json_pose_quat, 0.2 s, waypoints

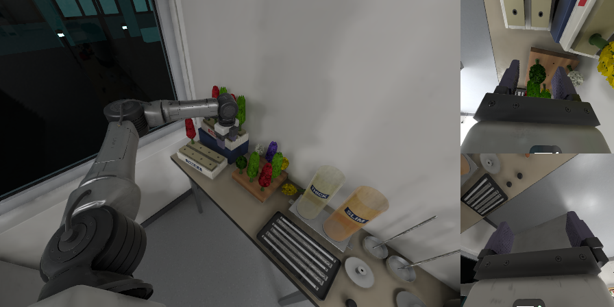R 550 -204 401, 0 0 -100, 0 -100 0, 94. L 410 591 214, 0 3 -100, 93 37 1, 59. Base. Head 66 45. Camera 193 74 697, 29 64 -71, 91 -41 0
{"right": {"position": [0.550, -0.204, 0.401], "rotation": [0.000, -1.000, 0.001, 0.000], "gripper": 0.094}, "left": {"position": [0.410, 0.591, 0.214], "rotation": [0.008, -0.561, -0.828, -0.010], "gripper": 0.059}, "base": [0.000, 0.000, 0.000], "head": [1.147, 0.786]}

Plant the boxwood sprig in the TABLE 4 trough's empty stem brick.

{"left": {"position": [0.437, 0.551, 0.196], "rotation": [0.004, -0.504, -0.864, -0.005]}}
